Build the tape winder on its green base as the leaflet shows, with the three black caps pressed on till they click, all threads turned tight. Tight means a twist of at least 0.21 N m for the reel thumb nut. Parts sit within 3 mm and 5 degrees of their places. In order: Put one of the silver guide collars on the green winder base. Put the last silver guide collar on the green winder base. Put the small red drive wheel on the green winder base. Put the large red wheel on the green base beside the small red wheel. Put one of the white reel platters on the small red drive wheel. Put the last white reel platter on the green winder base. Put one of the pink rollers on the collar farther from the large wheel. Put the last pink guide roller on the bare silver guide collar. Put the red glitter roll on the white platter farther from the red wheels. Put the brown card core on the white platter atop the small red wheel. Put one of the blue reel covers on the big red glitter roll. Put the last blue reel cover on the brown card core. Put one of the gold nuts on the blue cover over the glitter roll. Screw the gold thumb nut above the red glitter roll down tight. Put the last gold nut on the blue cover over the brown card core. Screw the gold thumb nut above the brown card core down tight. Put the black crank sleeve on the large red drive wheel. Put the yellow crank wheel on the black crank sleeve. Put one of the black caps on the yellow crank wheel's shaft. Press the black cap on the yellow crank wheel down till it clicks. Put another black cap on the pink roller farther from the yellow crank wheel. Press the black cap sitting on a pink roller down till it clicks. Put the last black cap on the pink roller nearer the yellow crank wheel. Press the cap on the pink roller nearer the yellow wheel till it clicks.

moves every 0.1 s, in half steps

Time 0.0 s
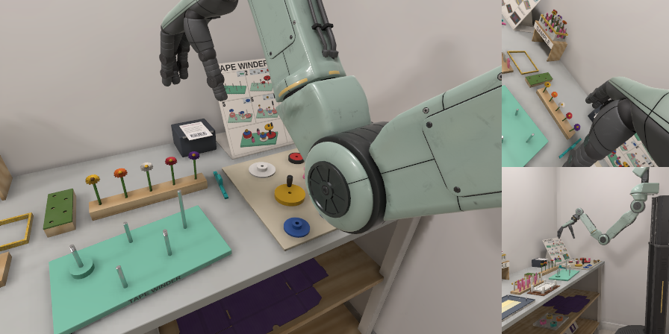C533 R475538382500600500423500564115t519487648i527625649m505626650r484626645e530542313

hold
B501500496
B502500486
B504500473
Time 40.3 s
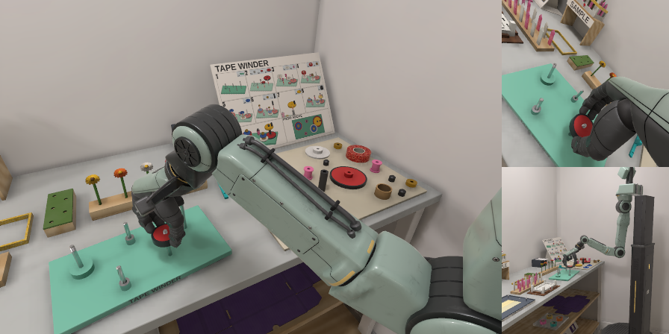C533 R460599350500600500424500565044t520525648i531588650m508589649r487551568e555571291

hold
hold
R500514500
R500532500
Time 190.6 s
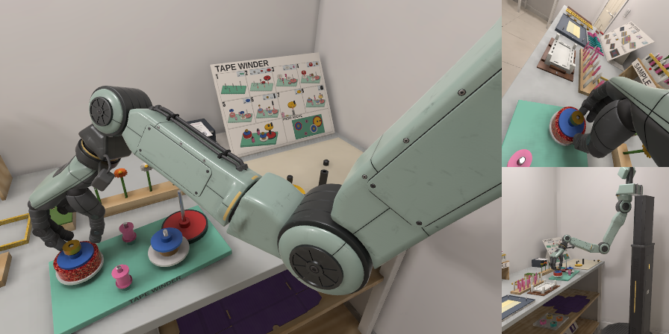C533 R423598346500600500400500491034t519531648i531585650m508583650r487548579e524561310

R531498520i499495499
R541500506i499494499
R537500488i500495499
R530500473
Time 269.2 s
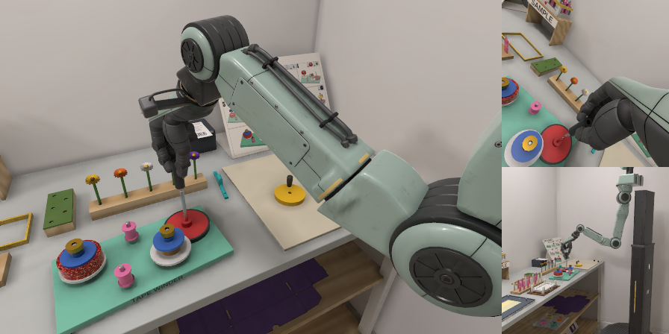C533 R466575369500600500434500576010t520542649i530571650m508570650r486551568e549550298

R503508500
R500510500
R500510500
R500510500
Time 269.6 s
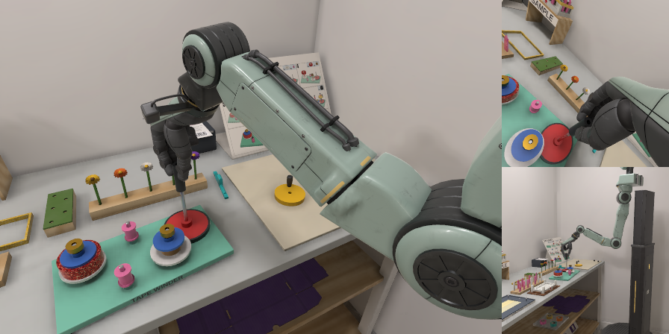C533 R466577369500600500434500576010t520542649i530571650m508570650r486551568e550551297

R500512500
R500510500
R501506499
hold
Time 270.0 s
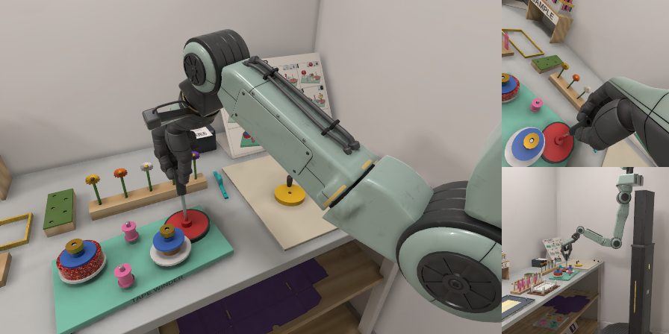C533 R466579369500600500435500576010t520542649i530571650m508570650r486551568e551551297

hold
hold
R500516500
R500534500
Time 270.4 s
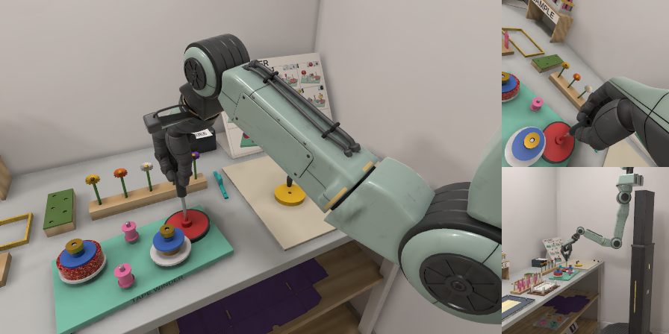C533 R466581369500600500434500576010t520542649i530571650m508570650r486551568e551551296

R500544500
R500548500
R500552500
R500550500t500507498i500497499m500496498
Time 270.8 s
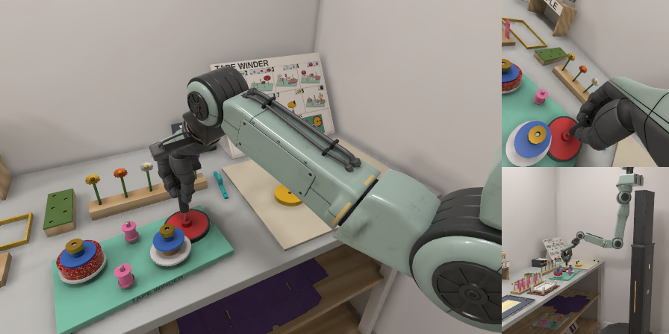C533 R466592369500600500434500576010t520542649i530571650m508570650r486551568e553551295

R500542500t500502499i500499499m500499499
R500532500t500499500i500501500m500501500
R500516500
Ri500501500m500501500
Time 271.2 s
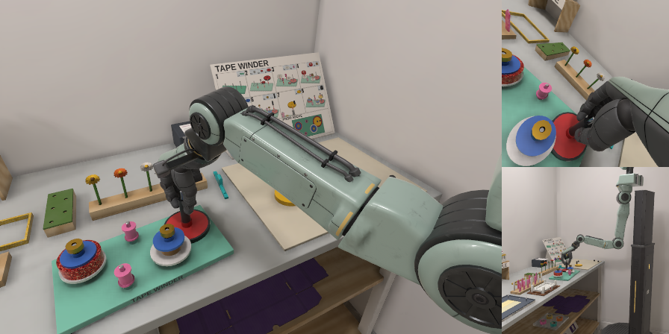C533 R466598369500600500434500576012t520540649i531572650m508572650r486551568e554551294

R500500500t500499500i500501500m500501500
Rt500497500i500504500m500503500
Rt500493500i500508501m500508500r500499503
Rt500495500i500506501m500506500r500498507
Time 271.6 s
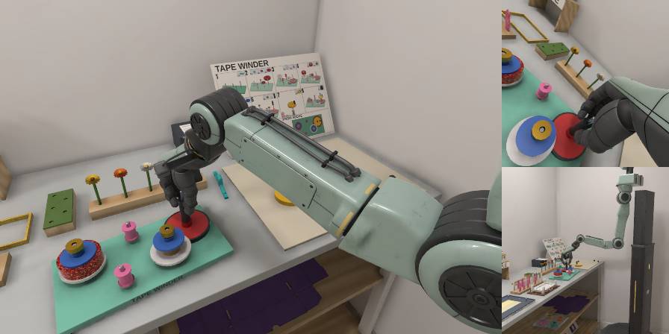C533 R466598369500600500435500576020t519537649i531577650m508576650r486551568e554551294

Ri500502500m500503500r500497508
Ri500499500r500498507
Rr500499505
Rr500500503
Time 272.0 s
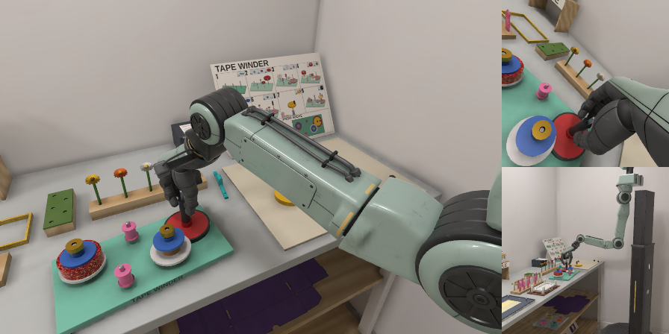C533 R466598369500600500434500576025t519534649i531578650m508579650r486548578e554551294

hold
hold
R500476500
R501450499
R505428503
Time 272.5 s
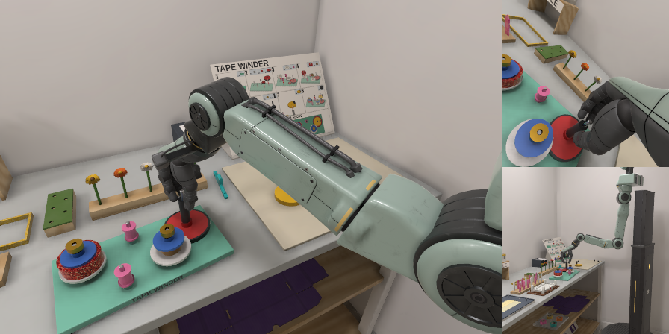C533 R466593369500600500435500576025t519534649i531578650m508579650r486548579e554551294

R515422508499502499500t500499500i500501500
R545454524499504499500t500495500i500504500m500504500
R577498538500504500500t500492500i500508500m500508500
R591520545500504500500t500490500i500510500m500510500
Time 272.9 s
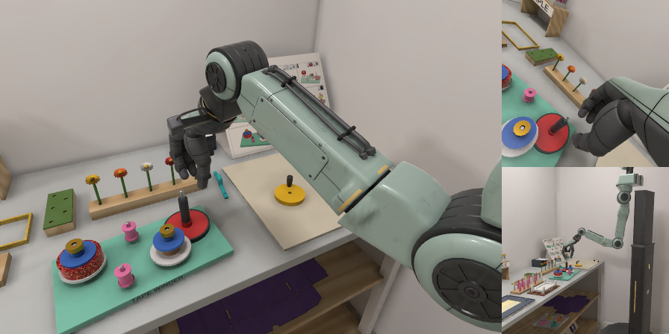C533 R475583374500600500436500577034t519530649i531582650m508583650r486548579e555551294

R591520545500504500500t500489500i500511500m500510500
R591522545499506499500t500489500i500511500m500510500
R590522546500506497500t500489500i500511500m500511500
R590522546501504499500t500489500i500510500m500511500
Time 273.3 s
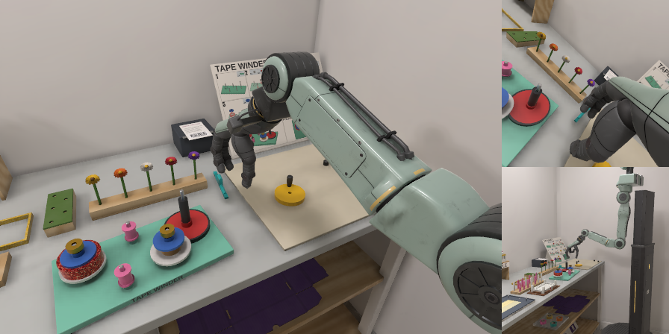C533 R493587383499600499439500579058t519518649i531595650m508594650r486548579e560552291

R590522546501504499500t500489500i500510500m500511500
R590522543501506499500t500489500i500510500m500511500
R590522543501506499500t500490500i500510500m500510500
R583520541500504497500
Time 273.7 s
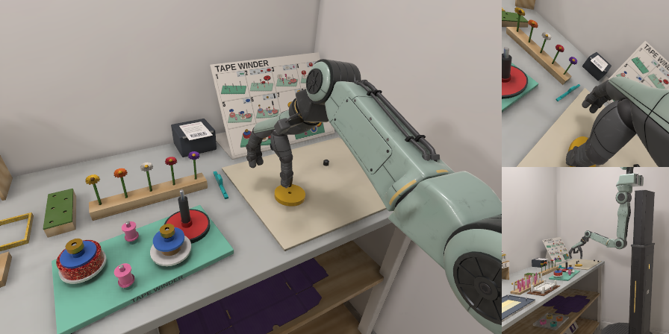C533 R515593394499600500442500581089t519502649i531610650m508611650r486548579e561552291

R573518537499504499500
R550522525
R528526513501502499500
R510518505
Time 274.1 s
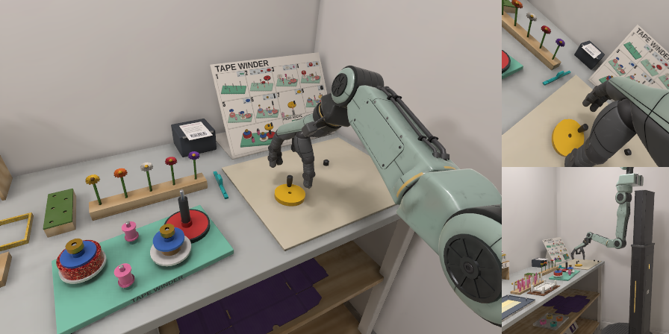C533 R526597399499600499443500582095t519499649i531613650m508613650r486548579e561552293

hold
hold
R499500499
R500504500m500499500
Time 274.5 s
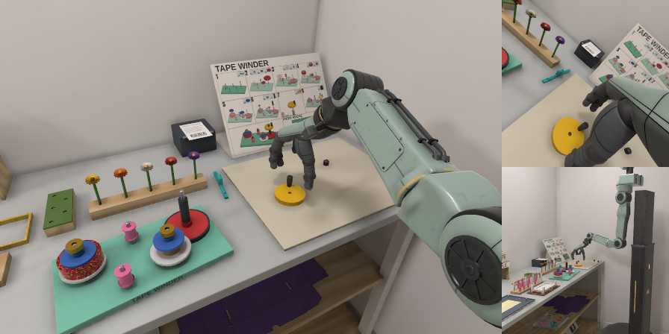C533 R527598400500600500443500582095t519499649i531613650m508613650r486548579e561552293

R500520500i500501500m500500499
R499540499t501507500i500498500m500497499r500500499
R499548499t500501500i500499500m500499500r500500501
R500548500t500503500m500497500r501500500
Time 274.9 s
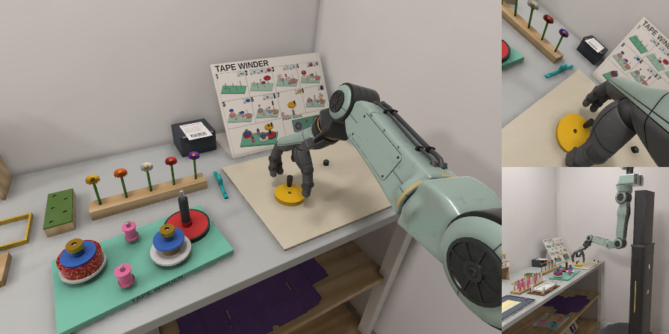C533 R527606399500600500443500582090t519503649i531612650m508611650r486548579e561552293

R500544500t500509500i500495500m500493500r500501497
R501538499t500501500i500499500m500497500r500500501
R500520500t500501499i500497499m500498500
R500506500t500500499i500501500m500499500r500500502
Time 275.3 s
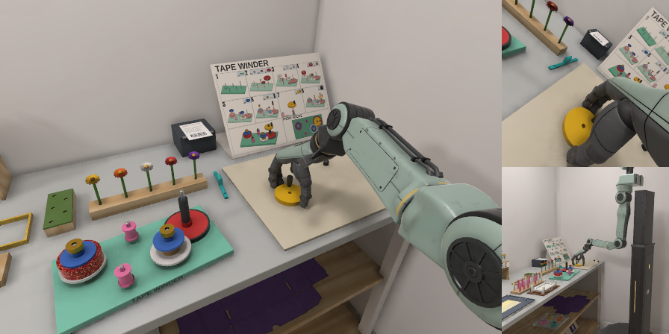C533 R527613400500600500443500582083t519506649i531609650m508607650r487548580e561552293

Rt501510500i500496500m500495500r500500498
Rt501513500i500494500m500492499r500500496
Rt501518499i499490500m500489499
Rt500517499i499492500m500488499r500500496
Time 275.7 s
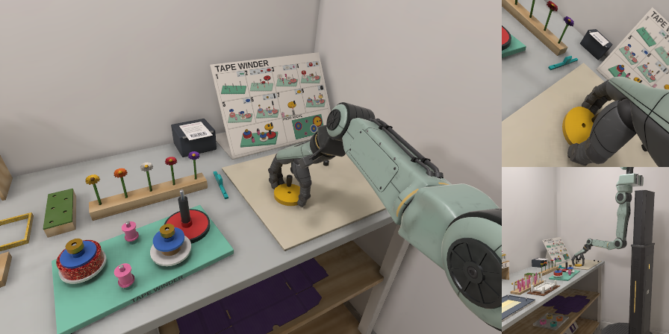C533 R527613399500600500443500582073t520512649i531605650m508604649r487548577e561552292

Rt500520498i499491500m500485498
Ri500491500r500500497
Rr500501497
Rr500501497
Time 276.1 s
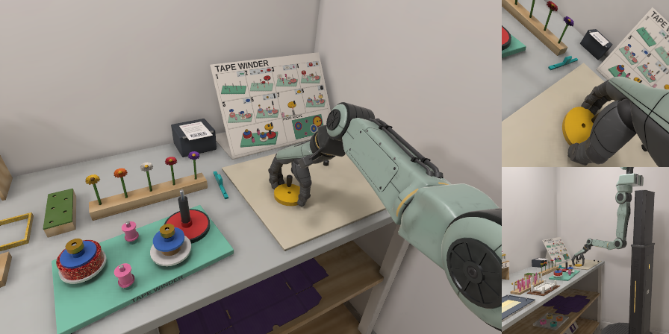C533 R527613399500600500443500582071t520512649i531603650m508603650r487549572e561552292

R500496500r500501497
R500476500
R497450500500502500500t500521498r500501497
R490424495500506500500
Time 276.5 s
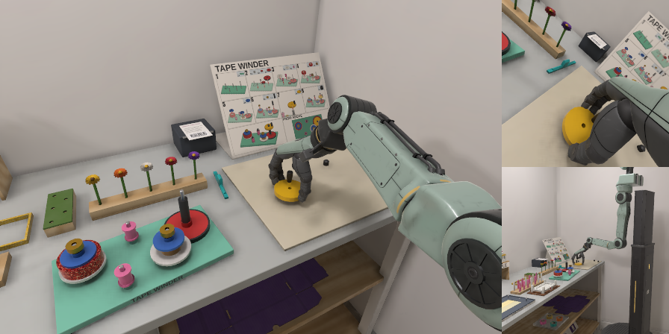C533 R527610399500600500443500583071t520512649i531603650m508603650r487550570e561552292

R479406489500508500500
R461408481500516500500r500501499
R445420474499524499500
R431440468499530499500
